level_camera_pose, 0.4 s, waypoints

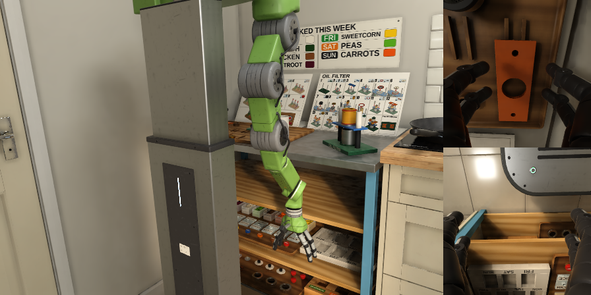R 234 733 1203, 0 100 0, -77 0 64, 126, tips 18 -74 147, 18 74 147, -18 74 147, -18 -74 147. L -49 332 1922, -5 100 -5, -77 -1 63, 68, tips 19 42 147, 18 -42 147, -18 -42 147, -18 42 147. Base. Camera 1247, -1 25 97, 100 6 0
R559683551500600500423500564126t500500500i500500500m500500500r500500500 L488583730495600495423499563068t500500500i500500500m500500500r500500500 B500500500

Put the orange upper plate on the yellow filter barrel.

L489592730497600496423500564068
